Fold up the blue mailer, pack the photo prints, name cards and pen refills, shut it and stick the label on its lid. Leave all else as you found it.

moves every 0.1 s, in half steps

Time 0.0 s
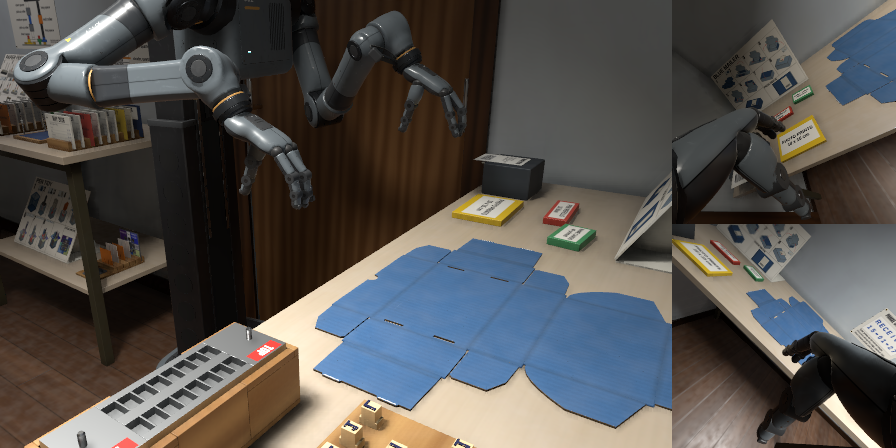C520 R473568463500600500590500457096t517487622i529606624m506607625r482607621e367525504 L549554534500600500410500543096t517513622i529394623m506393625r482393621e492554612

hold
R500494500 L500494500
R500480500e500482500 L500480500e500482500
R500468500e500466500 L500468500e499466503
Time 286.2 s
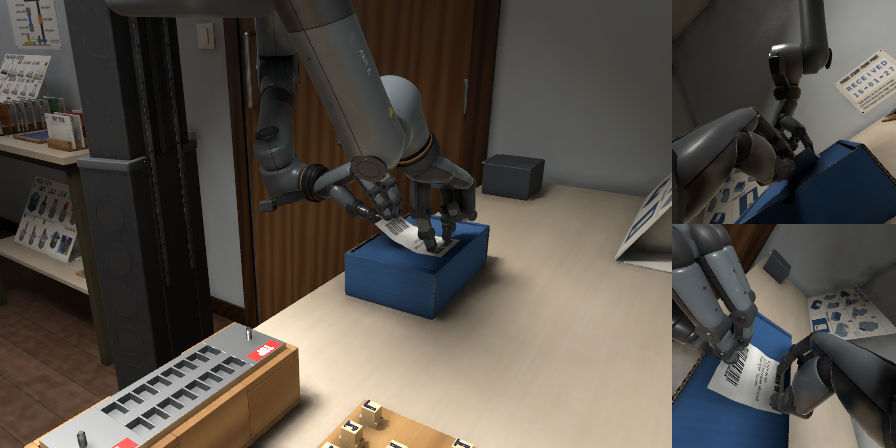C520 R538576432511599492576497565018t516523623i525569625m506544575r487540567e476465373 L518570443569553450457585531000t517464623i524451624m506451625r487453621e468527558

Rt501502500
L504500500
Ri500501501
hold
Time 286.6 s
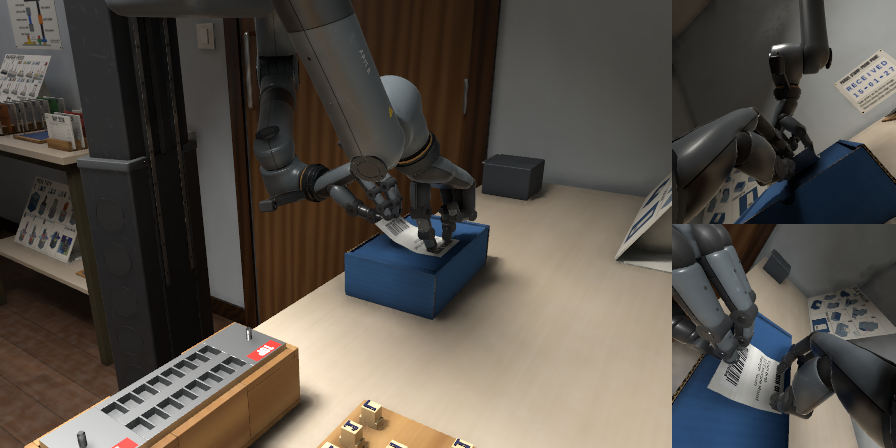C520 R538576432511599492576497565018t516523623i525569625m506544575r487540567e476465373 L518570443569553450457585531000t517464623i524451624m506451625r487453621e468527558

hold
hold
Rt501503500 Li500503499
Lt501497499i500501499m500501499
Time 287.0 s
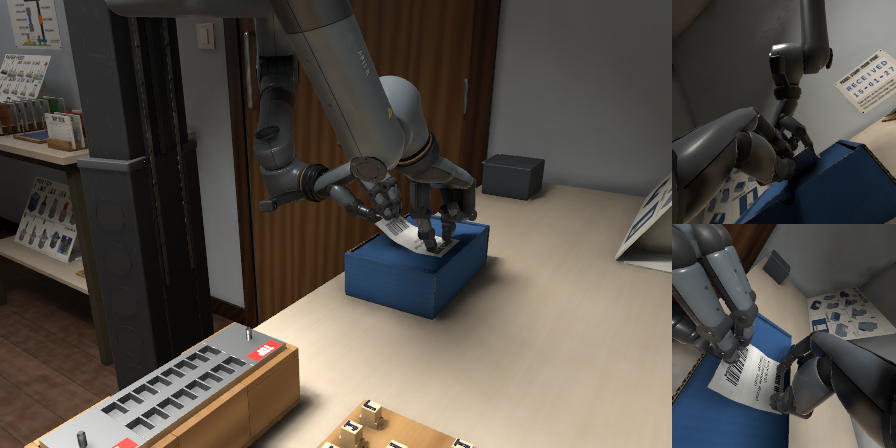C520 R538576432512599492576496565018t516523624i525568625m506544575r487540567e475466372 L518570443569553450457585531000t517464623i524450624m506451625r487453621e468527558

Ri500502500 Lt500501500i500500499m500499500
Li500499500r500499500
Rt502503500 Lt500502500i500498500m500498500r500498500
Lt500503500i500497500m500497500r500497500
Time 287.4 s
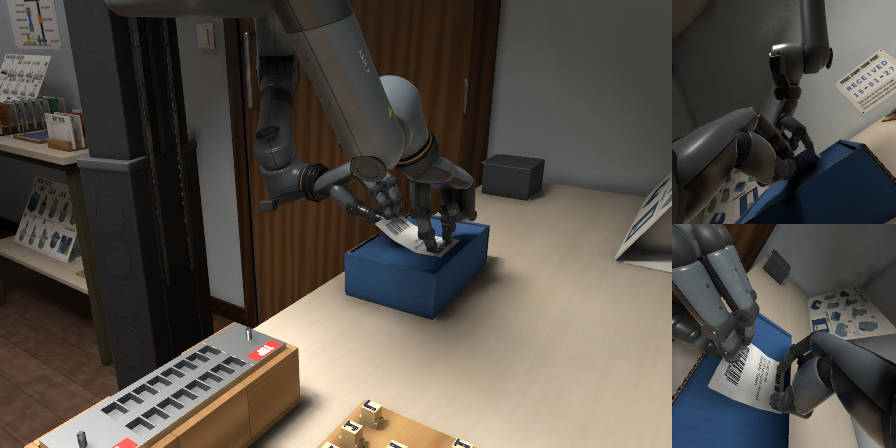C520 R538576432511599492576496565017t516523624i526569625m506544575r487540567e476465373 L518570443569553450457585531000t517465623i524449624m506450625r487452621e468527558

Rt502503500 L503502498t500505500i500496500m500496500r500495500
Lt499511500i501487501m500487500r499488500
Lt499513500i501487501m500487500r499484500
Lt499512500r499488500
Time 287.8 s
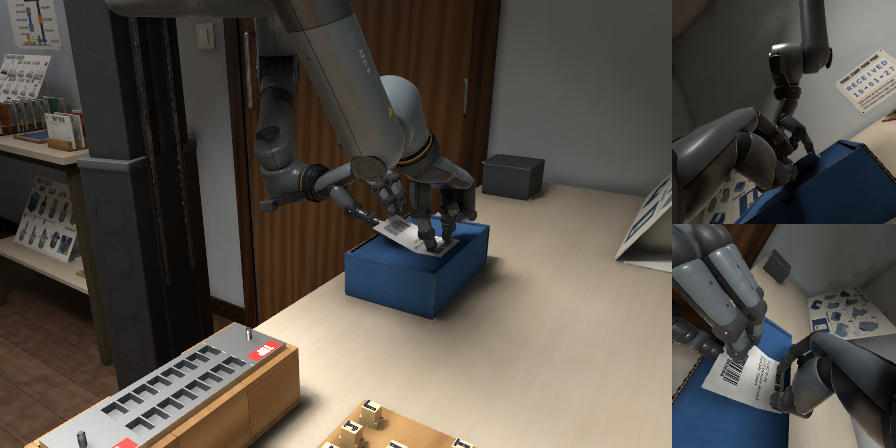C520 R538576432511599492576497565017t517523624i526569625m506544575r487540567e476465373 L518570443569553450457585531016t517473623i525441625m506441625r487443621e468527558

hold
Lr500498500
Ri500501501
L501498502t499500500
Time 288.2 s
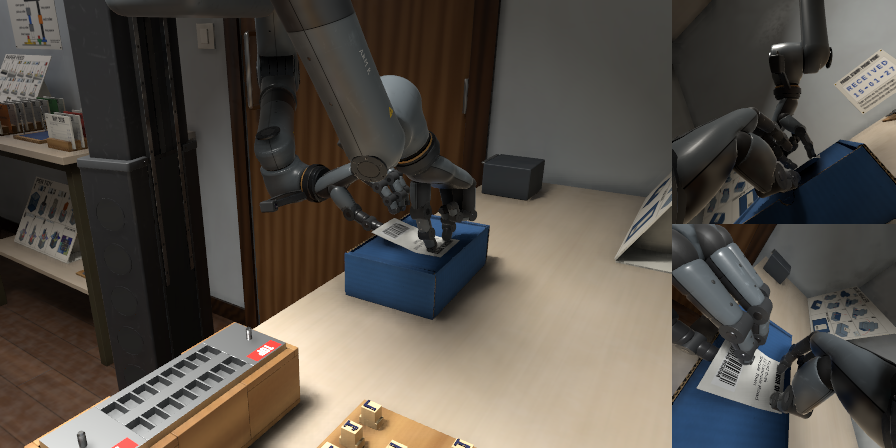C520 R538576432511599492576497565017t517523624i526569625m506544575r487540567e476465373 L518570443569552450457585531031t517481623i525434625m506434625r486434621e468527557

Rt502504500 L501494502t499499500
Ri500502501 L502494499t499498500
L502498499t500495500
L494502506t500494500
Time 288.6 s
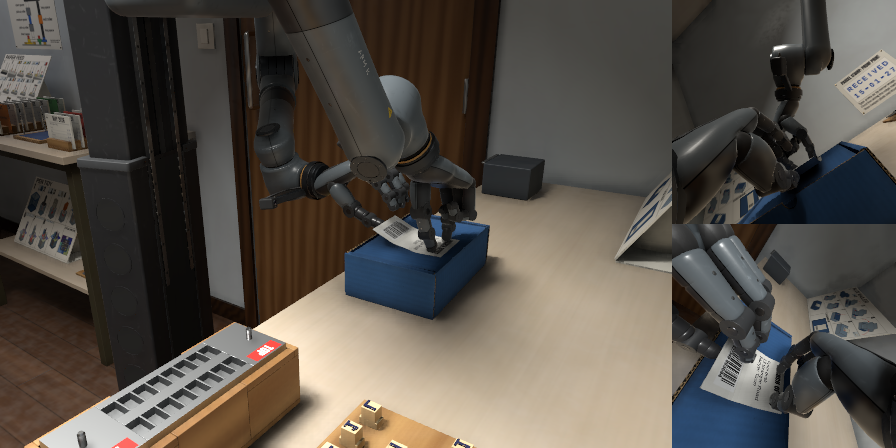C520 R538576432512599492576496565017t517523624i525569625m506544575r487540567e475466372 L518569443569553450457585531029t516480623i525434625m506434625r486434621e468527558

L483504514t500494500
Ri500503500 L475496537t500496500e492488535
L476484562e491478561
L498476577e498468573
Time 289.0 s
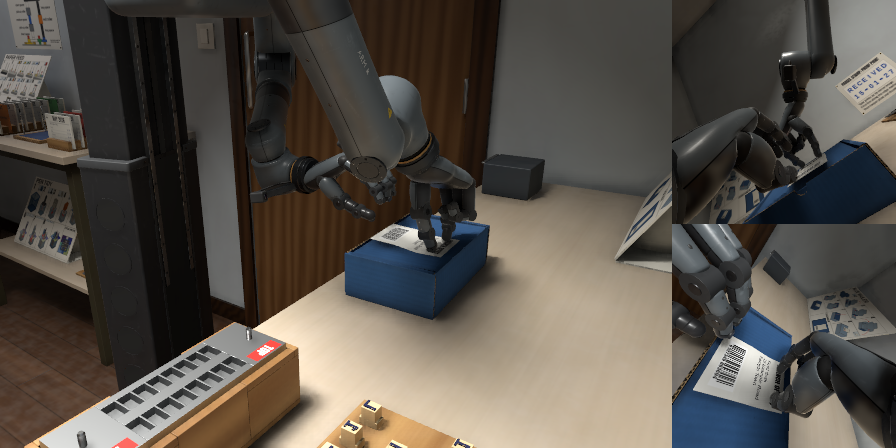C520 R538576432511599492576496565017t517524624i526570625m506544575r487540567e475465372 L513568451569553450457585531023t517473623i525434625m506434625r486434621e466524566

L529470578t500499500e509464571
L547468574e517460569
L551468572e519458565
L555468572e521454560
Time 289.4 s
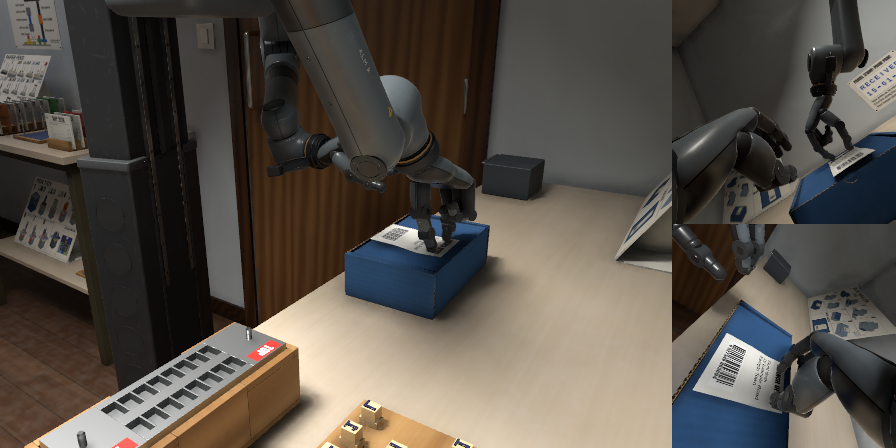C520 R538576432511599492576497565017t517524624i526570625m506544575r487540567e476465373 L520561468569553450457585531022t517473623i525434625m506434625r486434621e469515581

Rt502503499 L560470572e523452556
Ri500501500 L562474568e525454548
L567476565e528454541
L571478563e528452537
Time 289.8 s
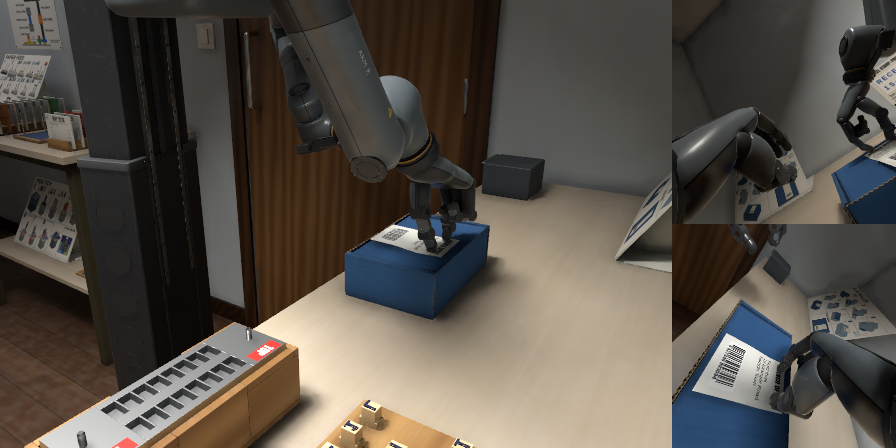C520 R538576432511599492576496565017t517523623i526569625m506544575r487540567e476465372 L533555483569553450457585531022t517473623i525434625m506434625r486434621e474505592

Rt501503500i500500501 L570478561e528452532
Rt501506499i500495499m500499498r500500499 L549484545e519466521
Rt501508499i500493499m500500497r500500497 L522494518e508486509
Rm500500497 L505500501
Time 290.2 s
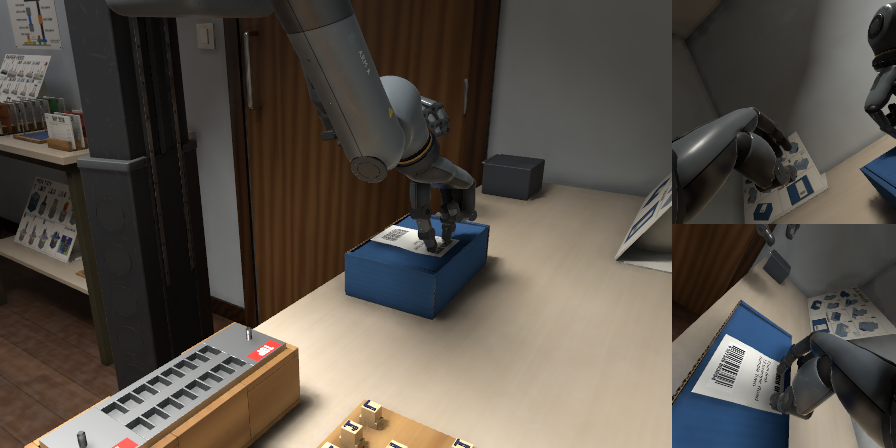C520 R538576432511599492576497565016t516523623i525566624m506544573r487540565e476465373 L543552493569553450457585531022t517473623i525434625m506434625r486434621e478497597

Rt501507499i500497499m500500497r500500497
Rt501505500m500500497r500500497
Rt501503500i500502501m500500497r500500497 L503502498
Rt501498501i501506502m500499500r500500501
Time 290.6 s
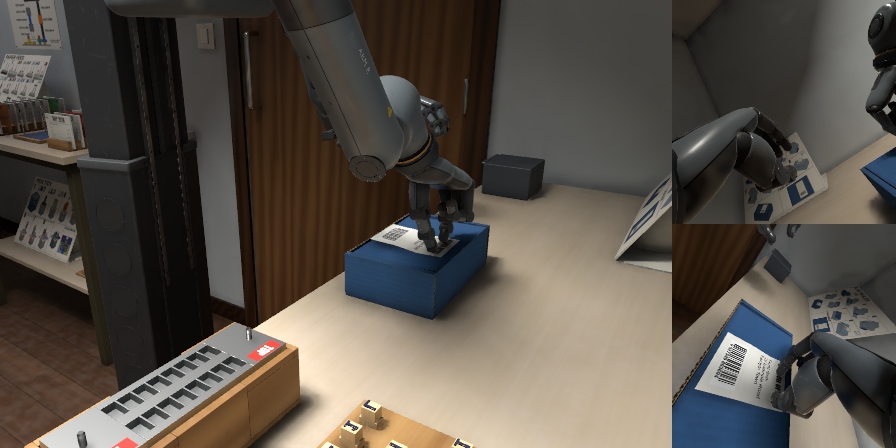C520 R538576432511599492576497565012t516526623i525563623m506544570r487540562e476465373 L543551493569553450457585531022t517473623i525434625m506434625r486434621e478497597

Rm500500505r500500505 L505504497
Rt501498501i501507502
Rt501498501i501508502
Ri501508501
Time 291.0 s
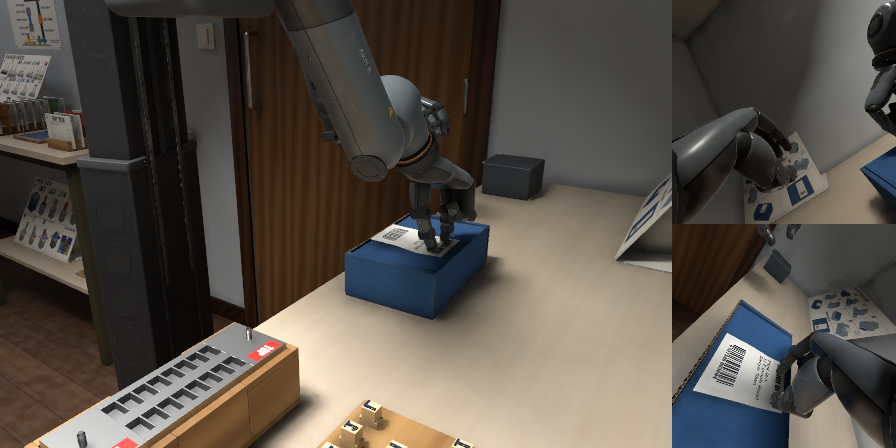C520 R538576432511599492576497565014t516524623i525565624m506544574r487540566e476465373 L543552493569553450457585531022t517473623i525434625m506434625r486434621e478498597

Ri501509501m500500501
R499512498i501508501
R498498501t501498500i500507501
R494486506
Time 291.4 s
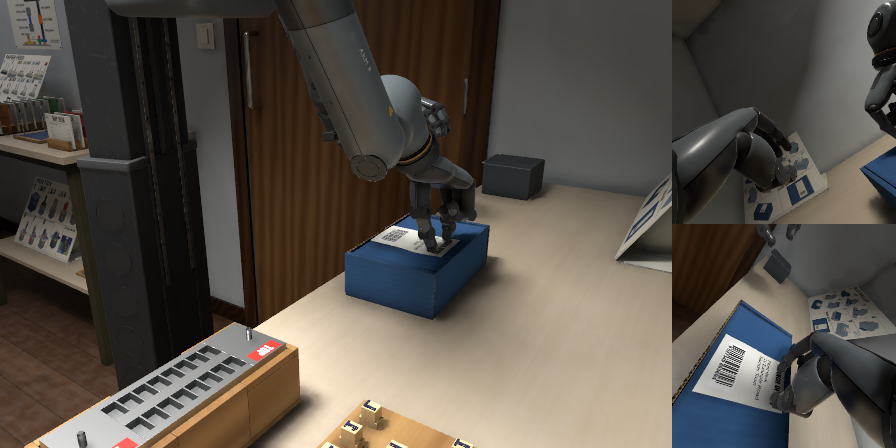C520 R538575432511599492576497565018t517523624i526572625m506544575r487540566e476464373 L543552492569553450457585531022t517473623i525434625m506434625r486434621e478498597

R479480516i500502501
R468488521t500501500i500496500
R475512517i500495499
R488528507i500496499e503520505
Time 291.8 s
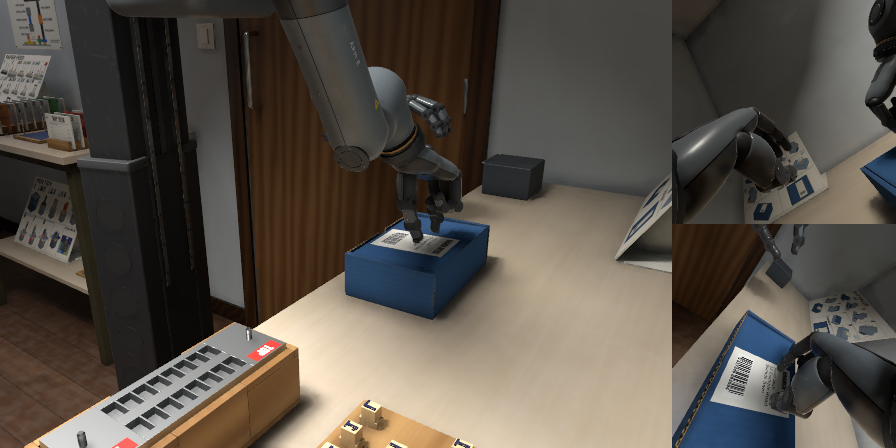C520 R533574436511599492576497565018t517523624i526571625m506544575r487540566e476463373 L543552493569553450457585531022t517473623i525434625m506434625r486434621e478498597

R498524501
R502514499i500499500
hold
R499510498
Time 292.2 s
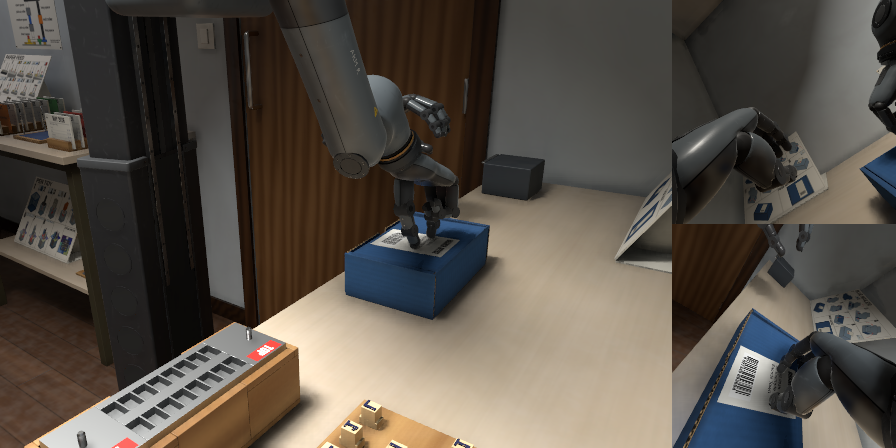C520 R533576436511599492576497565018t517522624i526569625m506544575r487540566e477464374 L543552493569553450457585531022t517473623i525434625m506434625r486434621e478498597

R497498499t500502500
R489488504
R478482515
R470488520
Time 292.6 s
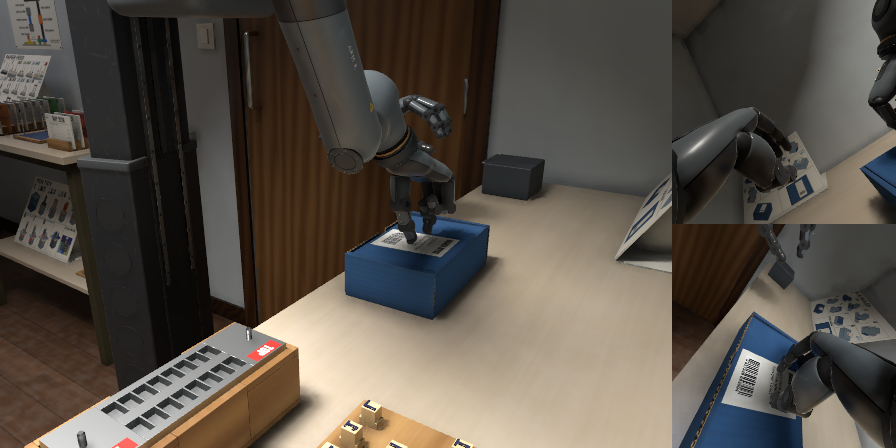C520 R531574437511599492576497565016t517524624i526569625m506544575r487540566e477462373 L544552492569553450457585531022t517473623i525434625m506434625r486434621e479498597

R477510516t500499500
R491528508
R498524501
R501514497
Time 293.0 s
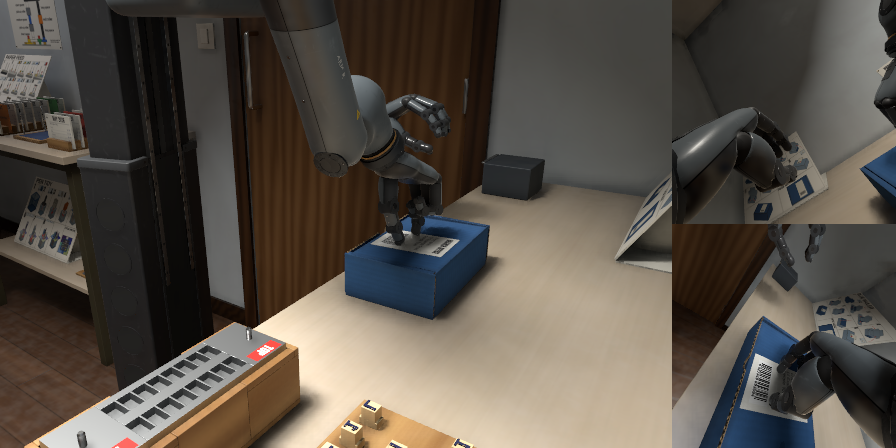C520 R528576440511599492576497565018t517523624i526569625m506544575r487540566e477464374 L543552493569553450457585531022t517473623i525434625m506434625r486434621e478498597

Rt500501500
R498510497
R497498499t500502500
R490488503
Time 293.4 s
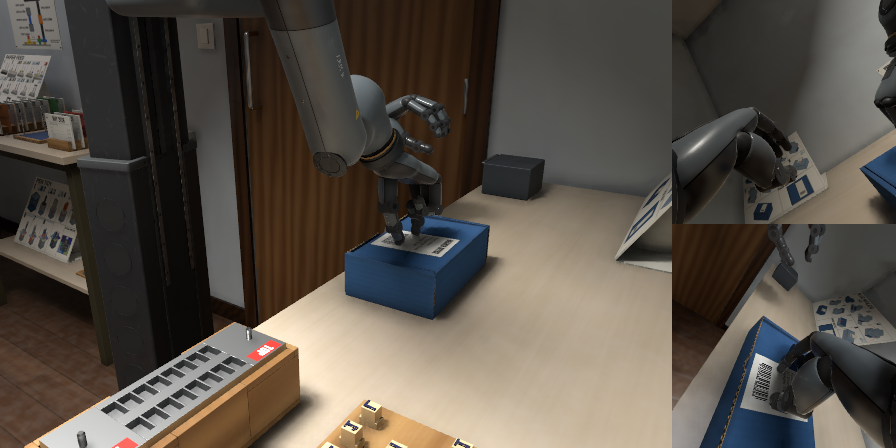C520 R527576440511599492576497565017t517523624i526569625m506544575r487540566e477464373 L543552493569553450457585531022t517473623i525434625m506434625r486434621e478498597

R477482513
R468488521t500499500
R477510516t500499500e496518500
R491526508
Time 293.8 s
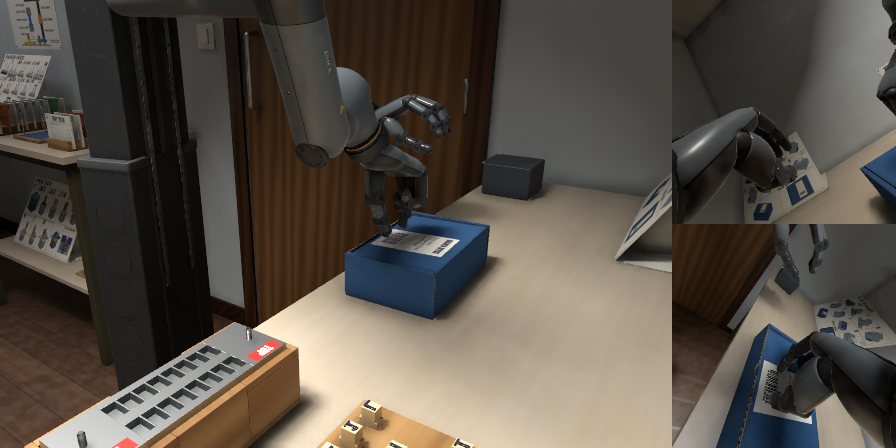C520 R522575443511599492576497565017t517524624i526569625m506544575r487540566e477463373 L543552493569553450457585531022t517473623i525434625m506434625r486434621e478498597

R499524503
R502514499
hold
Rt501502500
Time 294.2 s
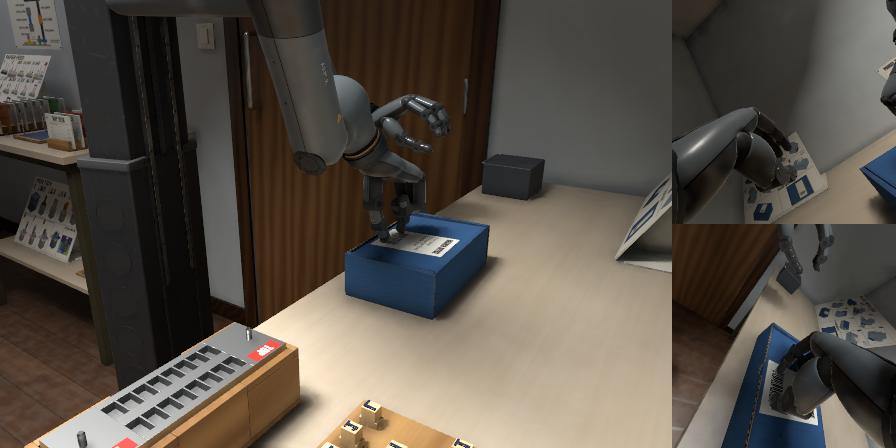C520 R522576443511599492576497565018t516522623i525568625m506544575r487540566e477465373 L543552492569553450457585531022t517473623i525434625m506434625r486434621e478498597

R503512494i500502500
R508510491
R521508484t501503500i500502501
R529508479
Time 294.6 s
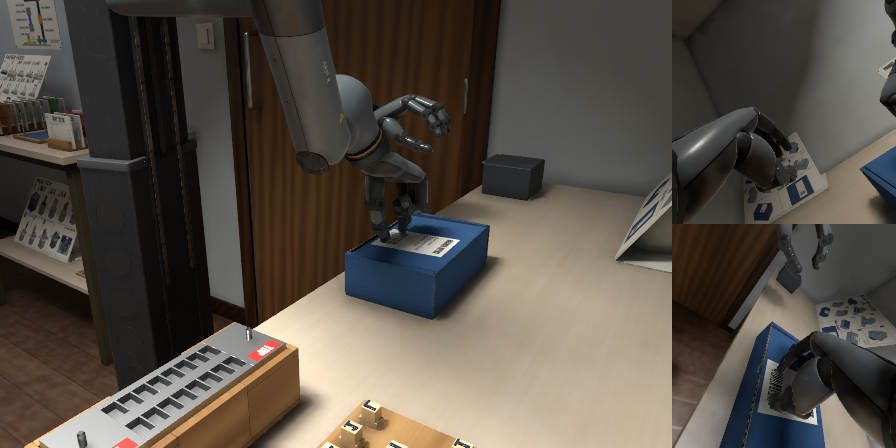C520 R523576443510599492576497565018t518523624i526569625m506544575r487540566e477465373 L543552493569553450457585531022t517473623i525434625m506434625r486434621e478498597

R533508474
R531508473
R530508476t498501500
R532508475t498500500
